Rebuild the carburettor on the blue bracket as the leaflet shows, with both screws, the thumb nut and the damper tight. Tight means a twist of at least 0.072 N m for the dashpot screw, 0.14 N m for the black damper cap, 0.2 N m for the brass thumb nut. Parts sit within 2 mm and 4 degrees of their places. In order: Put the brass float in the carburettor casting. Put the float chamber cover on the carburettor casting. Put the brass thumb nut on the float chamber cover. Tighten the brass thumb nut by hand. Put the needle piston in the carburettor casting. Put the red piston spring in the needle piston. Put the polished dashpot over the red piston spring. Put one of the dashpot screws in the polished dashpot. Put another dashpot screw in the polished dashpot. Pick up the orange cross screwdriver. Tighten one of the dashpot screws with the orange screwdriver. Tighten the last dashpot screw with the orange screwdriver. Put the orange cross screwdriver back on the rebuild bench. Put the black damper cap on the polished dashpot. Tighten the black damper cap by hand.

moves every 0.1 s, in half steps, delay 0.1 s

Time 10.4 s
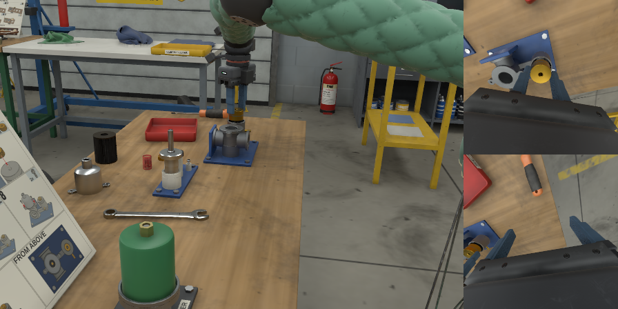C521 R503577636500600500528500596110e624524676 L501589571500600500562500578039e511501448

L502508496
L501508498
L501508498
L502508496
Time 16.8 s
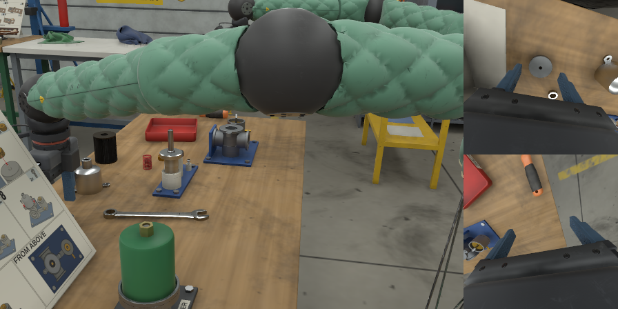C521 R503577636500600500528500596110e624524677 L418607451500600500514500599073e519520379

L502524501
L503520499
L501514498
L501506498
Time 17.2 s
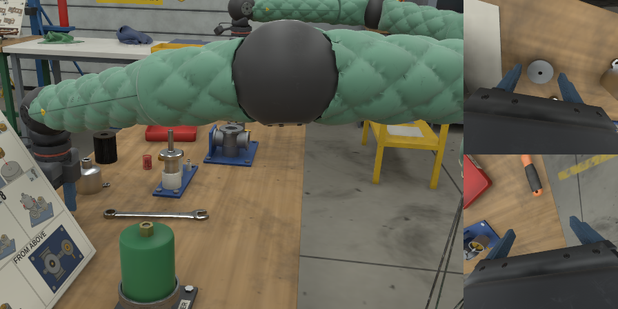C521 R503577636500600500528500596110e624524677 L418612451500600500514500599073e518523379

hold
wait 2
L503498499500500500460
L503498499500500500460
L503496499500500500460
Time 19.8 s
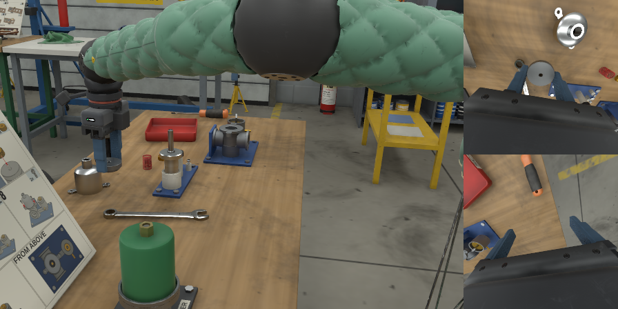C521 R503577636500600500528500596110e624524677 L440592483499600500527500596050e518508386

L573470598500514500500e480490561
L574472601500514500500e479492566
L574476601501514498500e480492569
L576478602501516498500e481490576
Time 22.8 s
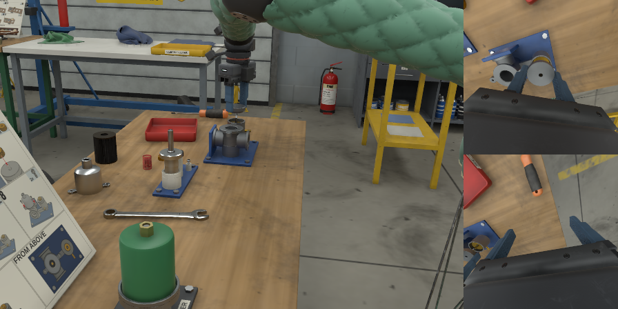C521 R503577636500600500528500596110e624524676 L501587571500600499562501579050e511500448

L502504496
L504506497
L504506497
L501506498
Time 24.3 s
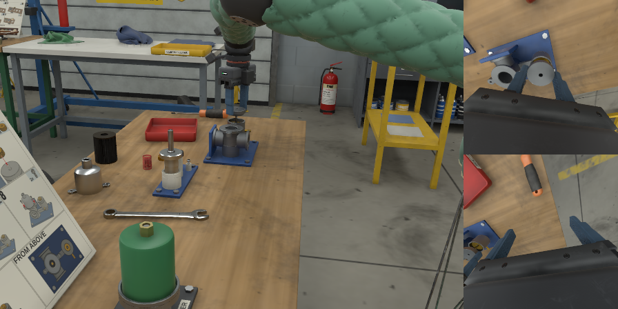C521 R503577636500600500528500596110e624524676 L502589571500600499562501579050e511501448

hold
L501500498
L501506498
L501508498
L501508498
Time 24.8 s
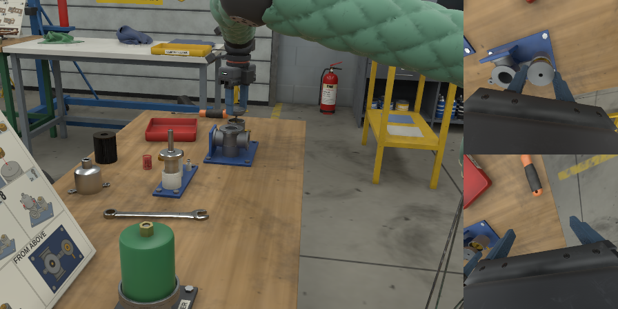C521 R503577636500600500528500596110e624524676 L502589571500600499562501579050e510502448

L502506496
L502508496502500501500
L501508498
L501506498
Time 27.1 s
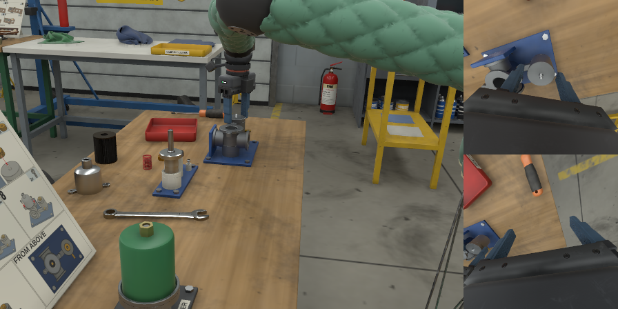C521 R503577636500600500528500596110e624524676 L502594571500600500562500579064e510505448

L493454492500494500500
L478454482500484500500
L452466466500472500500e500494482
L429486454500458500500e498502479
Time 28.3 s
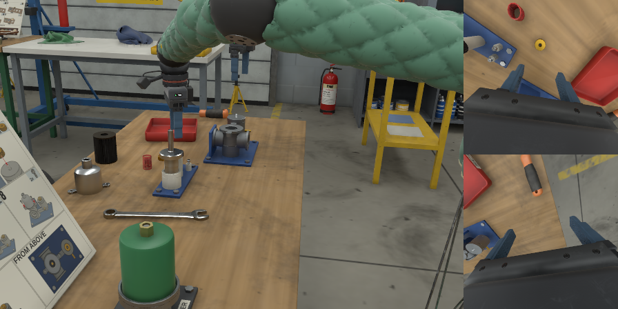C521 R503577636500600500528500596110e624525677 L458601544501600500464500593064e508508432

L469538477499478502500
L484526487501486503500
hold
hold
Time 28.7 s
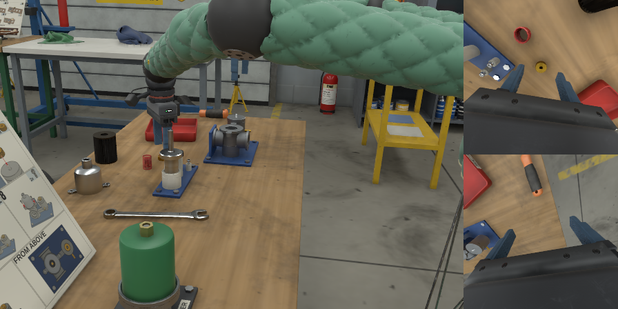C521 R503577636500600500528500596110e624524677 L453607541500600500453500588064e507512432

hold
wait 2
L501498498
L503498499
hold
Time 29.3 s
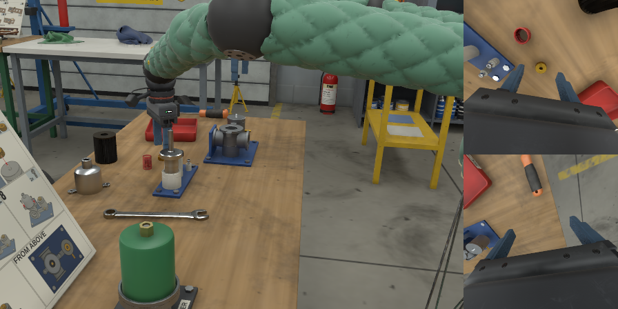C521 R503577636500600500528500596110e624524677 L453607541500600500453500588064e507512432

hold
hold
L501506498500500500483
L501516498
L501522498
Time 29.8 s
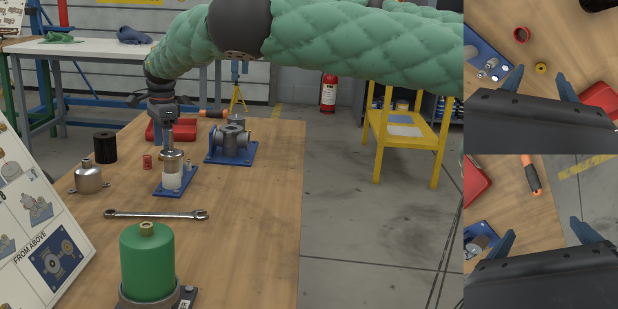C521 R504577636500600500528500596110e624524677 L454609541500600500453500588052e507514432

L501522498e496526521
L501518498e496520525
L501514498
L501508498
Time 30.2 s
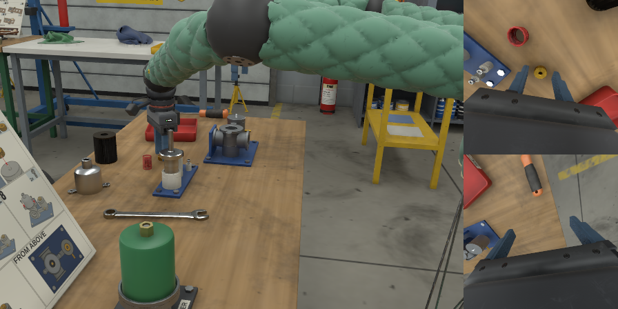C521 R503577636500600500528500596110e624524677 L453613541500600500453500588047e507515433

L504502497
hold
hold
L501496498500500500460
L501496498500500500460
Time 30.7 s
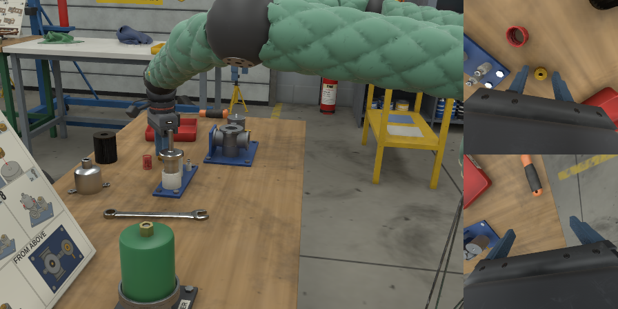C521 R503577636500600500528500596110e624524677 L453614541500600500453500588047e507515434

L501498498500500500460
L501498498500500500460
L501498498500500500476
hold
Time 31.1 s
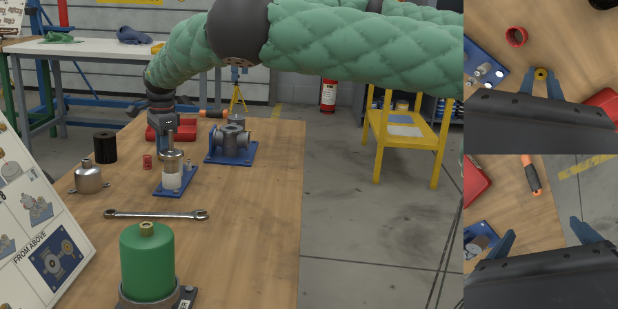C521 R503577636500600500528500596110e624524677 L453614542500600500453500588024e507515434

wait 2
L504486497
L505472498500498500500
L517452506500494500500
L532436517500488500500
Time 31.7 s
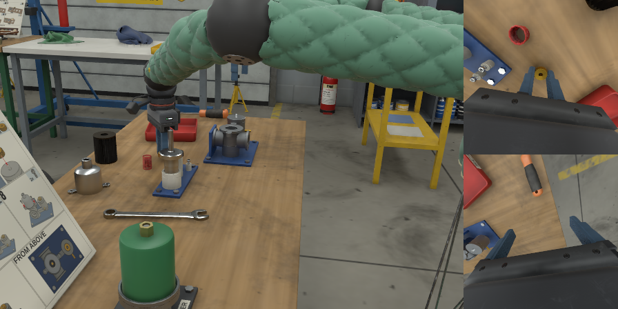C521 R503577636500600500528500596110e624524677 L455610542500600499452500588024e507513433

L554426530502480501500e507464522
L574428540500474500500e509460531
L589432550500470500500e511456540
L591440554501470498500e511462544
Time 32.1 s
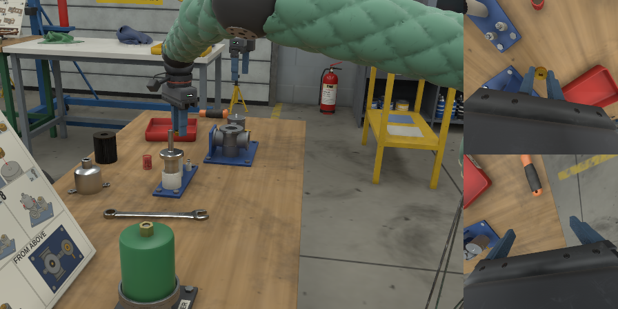C521 R504577636500600500528500596110e624524677 L469595551499600500437500578024e510502436

L597446557501468498500
L598454555500468500500
L598460555500470500500e512472556
L592472552501474498500e513476558
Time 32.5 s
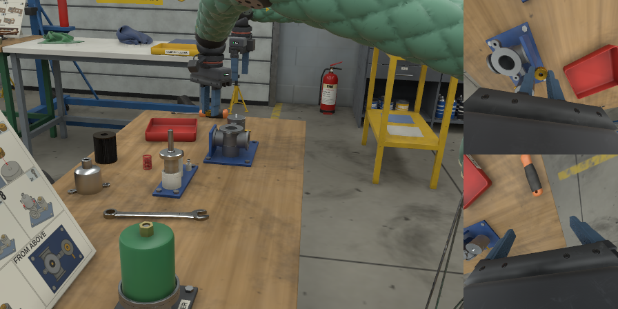C521 R503577636500600500528500596110e624524676 L489586563499600500421500561024e513492444

L577486542501480498500e508490554
L559502533500486500500
L536512518500492500500
L515516506
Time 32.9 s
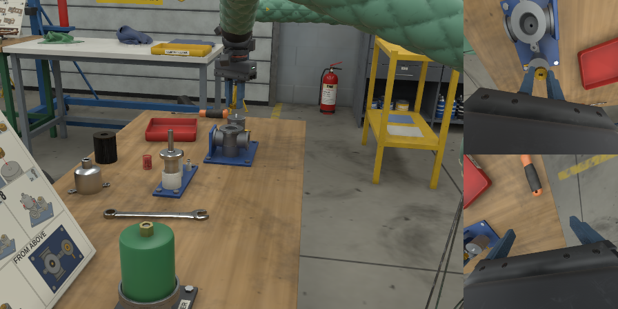C521 R503577636500600500528500596110e624524676 L501586571500600499415500552024e515488451

L504510497
hold
hold
hold
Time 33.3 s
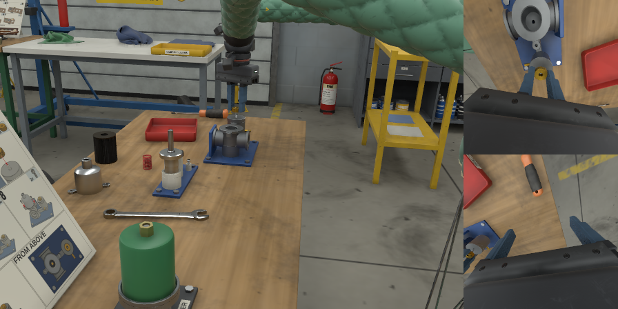C521 R503577636500600500528500596110e624524676 L502588571500600499415500552024e515489451

L503498499
L503500499
L503502499
L501504498
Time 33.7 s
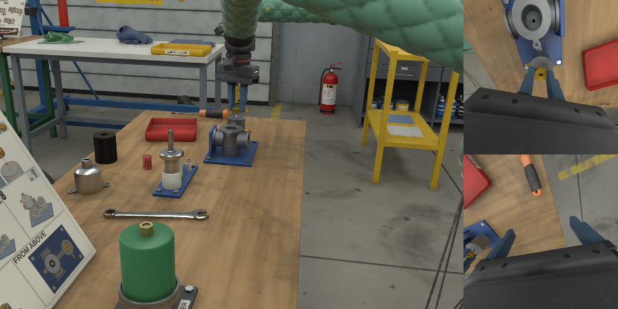C521 R503577636500600500528500596110e624524676 L502588571500600499415500552024e515489452

L501506498
L501506498
L501506498
L501506498
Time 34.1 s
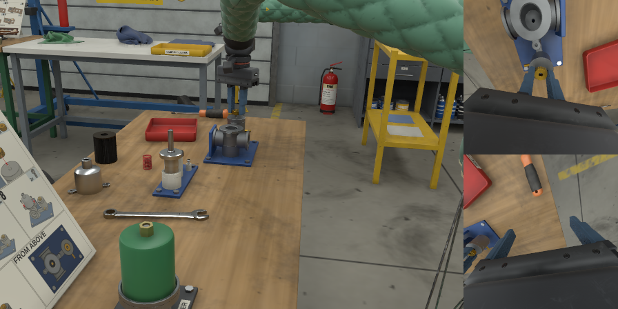C521 R503577636500600500528500596110e624524676 L502590571500600499415500552024e514491452

L503506499
hold
L501496498
hold
hold
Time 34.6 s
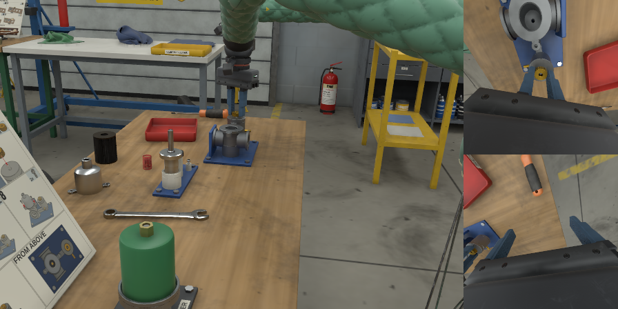C521 R503577636500600500528500596110e624524676 L502591571500600499415500552024e514491452

hold
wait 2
L503496499502524501500
L503496499502554501500
L503498499503584499500e487542500
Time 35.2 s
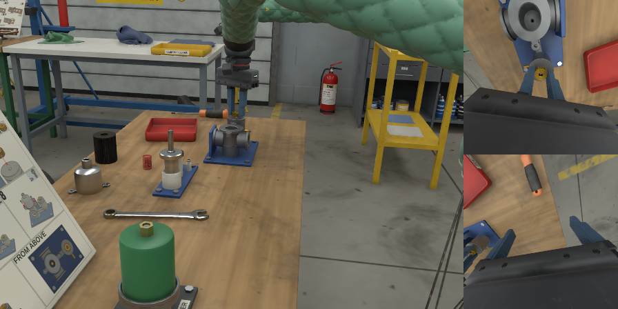C521 R503577636500600500528500596110e624524676 L502591571500600499421500562024e513493451

L504498497501602498500
L504498497500614500500e487544500
L504498497500614500500
L504498497501616498500e487546503
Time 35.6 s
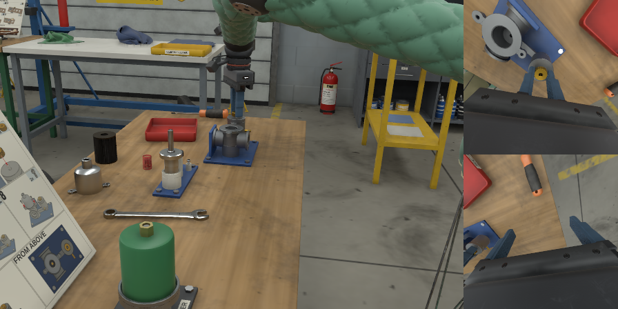C521 R503577636500600500528500596110e624524677 L502591571500600500483500599024e511499449

L504498497501616498500
L504498497500614500500e490542506
L504498497500616500500
L502498496500614500500e492538507
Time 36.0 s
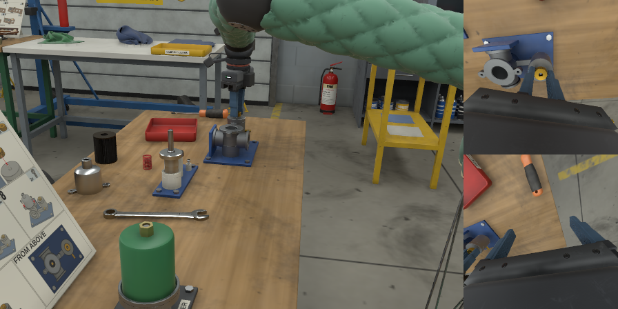C521 R503577636500600500528500596110e624524677 L502591571500600500562500579024e509505447

L502498496500614500500
L502498496500614500500e494534508
L502498496500614500500
L501498498500616500500e494532511
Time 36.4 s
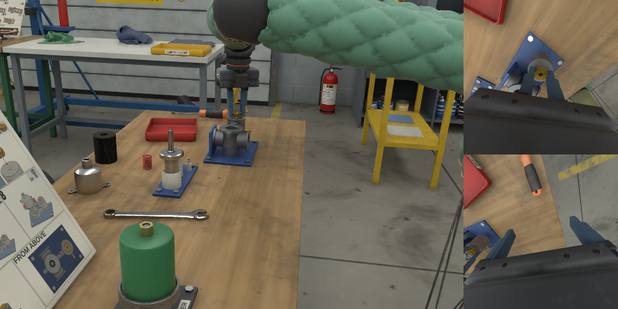C521 R504577636500600500528500596110e624524677 L502591571500600500600500507024e508511446

L501498498500614500500
L501498498500614500500e496528512
L501498498500614500500
L501498498500612500500e496530512
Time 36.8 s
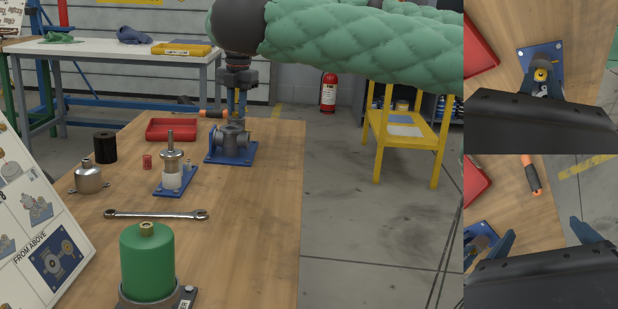C521 R503577636500600500528500596110e624524676 L502591571500600500573500431024e507514445

L501498498500616500500
L501498498500616500500e498522512
L501498498500616500500
L503498499500612500500e498524512
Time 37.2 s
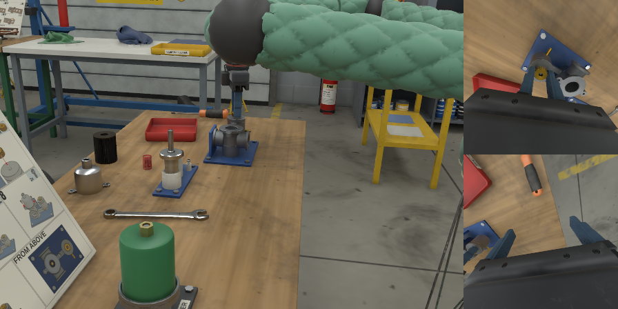C521 R503577636500600500528500596110e624524676 L502591571500600500498500400024e507518445

L503498499500616500500
L503498499502616501500e498522512
L503498499502610501500
L503498499500594500500
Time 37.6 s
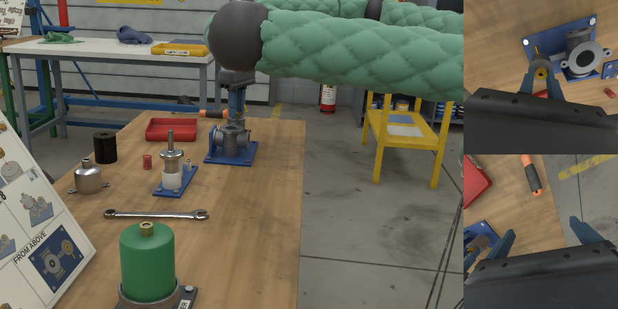C521 R503577636500600500528500596110e624524676 L502591571500600500424500434024e507521445

L503498499500568500500e499518511
L503498499500538500500
hold
L503498499502502501500
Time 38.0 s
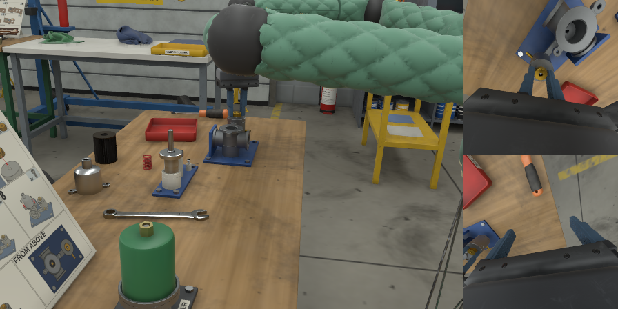C521 R503577636500600500528500596110e624524676 L502591571500600500404500471024e506522445

hold
hold
L501496498500500500500
hold
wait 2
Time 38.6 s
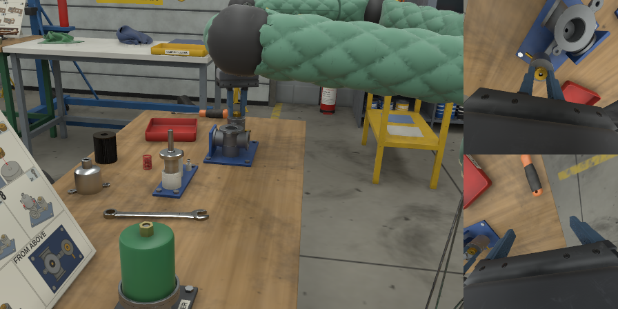C521 R503577636500600500528500596110e624524677 L502591571500600500404500472024e506522445

L501496498500498500512
hold
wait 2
L502498496502498501500
L502498496502478501500
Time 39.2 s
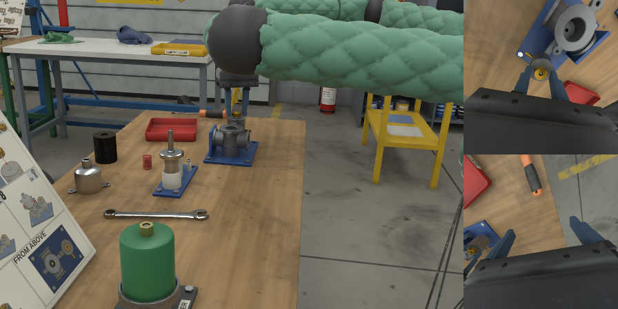C521 R503577636500600500528500596110e624524677 L502591571500600500404500472036e506522445

L502498496500452500500
L504496497500422500500e501502516
L504496497500400500500
L503496499500390500500e502496514
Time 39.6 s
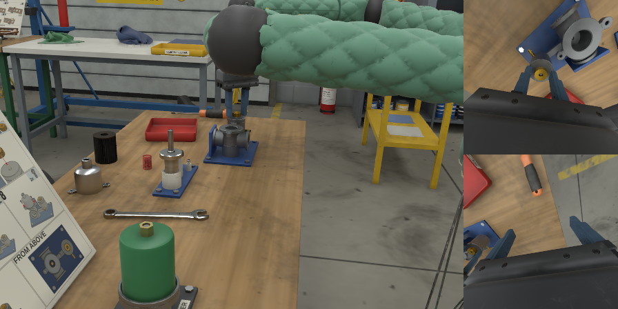C521 R503577636500600500528500596110e624524676 L502591571500600500424500435036e507521445

L501498498500388500500
L501496498500386500500e503492513
L502498496500386500500
L501496498500386500500e503492513
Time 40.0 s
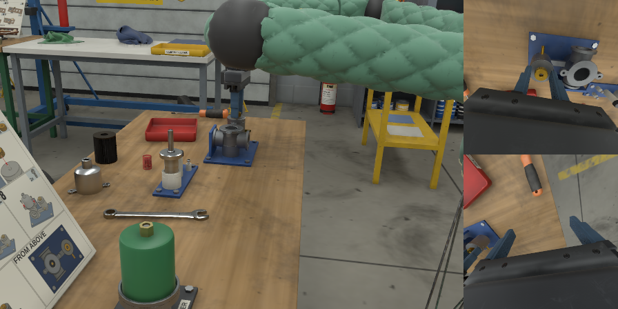C521 R503577636500600500528500596110e624524676 L502591571500600500495500400036e507518445

L501496498502386501500
L501496498502386501500e502494510
L502498496500386500500
L502496496500386500500e502492517
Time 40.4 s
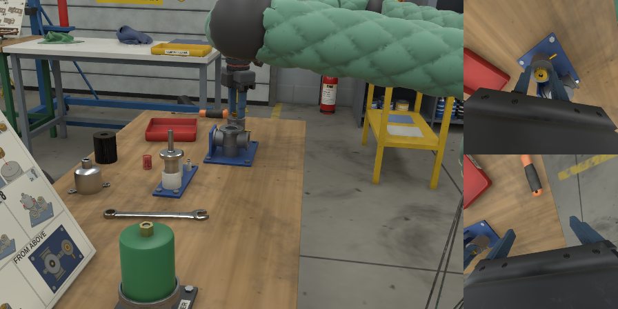C521 R503577636500600500528500596110e624524676 L502591571500600501570500428036e507514446

L501496498500386500500
L501496498500386500500e503490515
L504498497501388498500
L502496496500388500500e503490515
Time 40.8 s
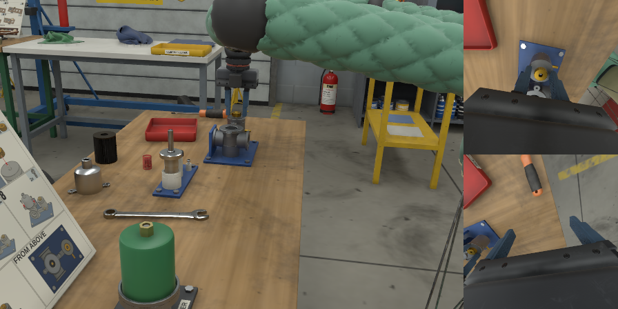C521 R503577636500600500528500596110e624524676 L502591571500600500600500502036e508511446

L502496496500386500500
L503496499500388500500e505486521
L503498499500386500500
L501496498500386500500e505486516
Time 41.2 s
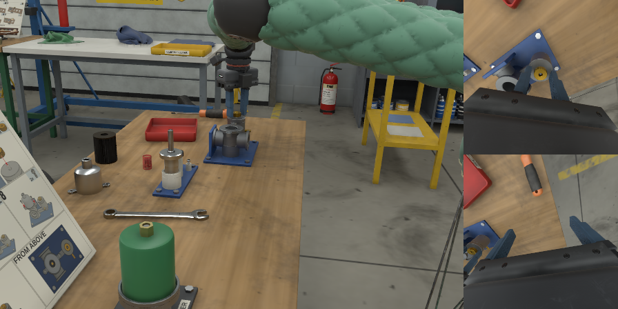C521 R503577636500600500528500596110e624524676 L502591571500600500573500568036e509507447

L501496498502388501500
L500496496502386501500e506484519
L502496496500388500500
L501494498500386500500e507484522
